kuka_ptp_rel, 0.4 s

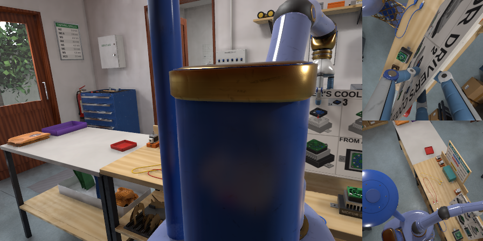R joints 1 35 -14 64 6 92 -13, 553 -88 323, -17 0 -98, 98 -1 -17, 0, tips 0 -14 144, 5 -1 145, -5 -1 145. Torso joints 579. Base. Camera -402 -69 485, 84 49 -24, 49 -87 -6

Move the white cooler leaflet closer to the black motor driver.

PTP_REL {A1 1.34, A2 1.33, A3 0.05, A4 5.51, A5 0.09, A6 -6.86, A7 -1.79}
GRIP(29.7)
